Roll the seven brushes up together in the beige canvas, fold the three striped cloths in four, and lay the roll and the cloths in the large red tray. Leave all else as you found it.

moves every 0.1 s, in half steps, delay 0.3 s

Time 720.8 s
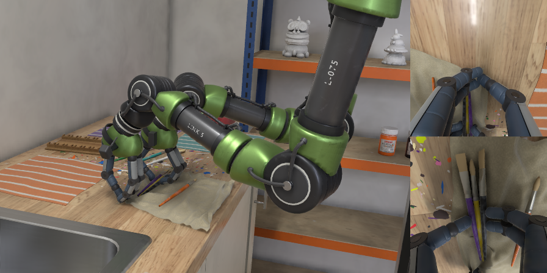C515 R476602519501600500595499467019t500482630i512518631m488517631e576564526 L459598488501600499407502537000t500506646i512498648m488496648e543564433

hold
Ri500498500
hold
Rm500498499
Ri500499499
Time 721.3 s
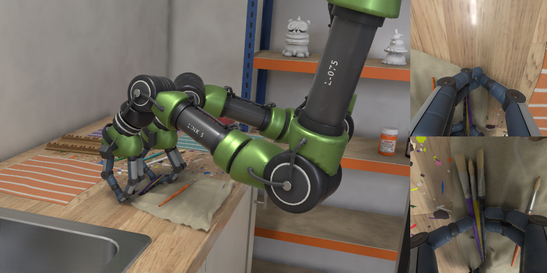C515 R476602519501600500595499467015t500484628i512517630m488516630e576564526 L459598488501600499407502537000t500506646i512498648m488496648e543564433

Ri500499499
hold
hold
hold
hold
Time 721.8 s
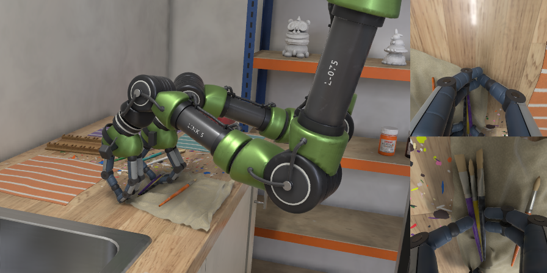C515 R476602519501600500595499467015t500484628i512516630m488515630e576564526 L459598488501600499407502537000t500506646i512498648m488496648e543564433

R502498500
R504496498
R504496494498502500500
R505496490500504500500
R507496487500506500500t500501501i500499500
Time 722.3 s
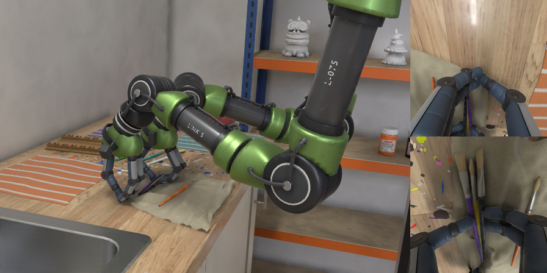C515 R476602519501600500595499467015t500484628i512516630m488515630e576564526 L459598488501600499407502537000t500506646i512498648m488496648e543564433

R507496485
R507496485500504500500t500501500
R509498485500504500500i500499500m500498500
R509498485500504500500t500500501i500499501m500500501
R509500485500504500500t500500501
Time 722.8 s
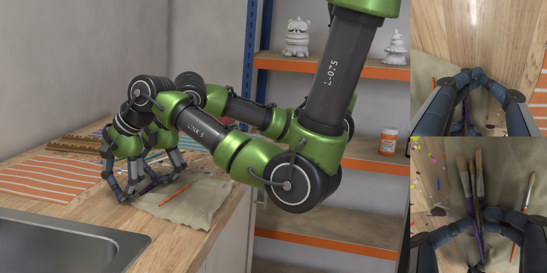C515 R477601518501600500594499465013t500484629i512515630m488514630e576564526 L459598488501600499407502537000t500506646i512498648m488496648e543564433

R509500485i500499501
R509500485500504500500
R511498485
R511498485
R511500485500502500500
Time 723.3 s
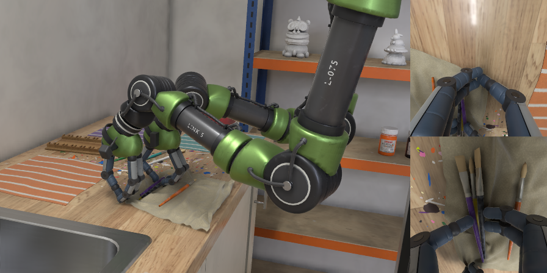C515 R478601515501600500593499463013t500484630i512515631m488514631e576564525 L459598488501600499407502537000t500506646i512498648m488496648e543564433

R511500487
R509500487500504500500
R507500489t500500499
R505500492
hold
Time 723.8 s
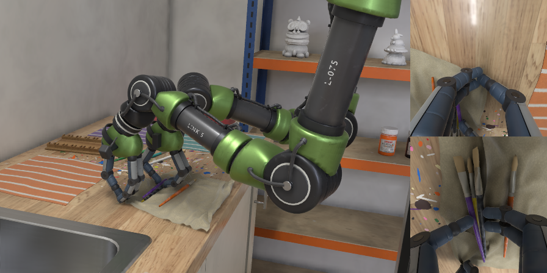C515 R480601512501600500592499461013t500484630i512514631m488514631e577564525 L459598488501600499407502537000t500506646i512498648m488496648e543564433

hold
hold
hold
hold
hold
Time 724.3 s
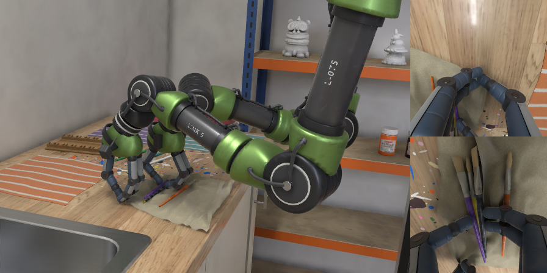C515 R481601510501600500592499460013t500484629i512514631m488514631e578564525 L459598488501600499407502537000t500506646i512498648m488496648e543564433

hold
Rt500501501
hold
hold
hold
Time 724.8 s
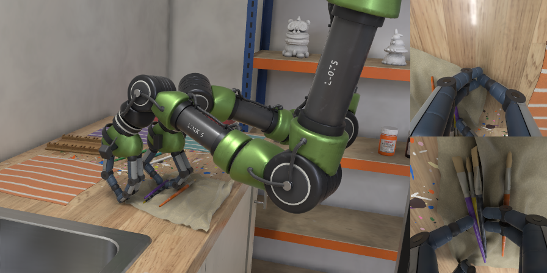C515 R481601510501600500592499460013t500484629i512514631m488514631e578564525 L459598488501600499407502537000t500506646i512498648m488496648e543564433

hold
hold
hold
hold
Rt500500499
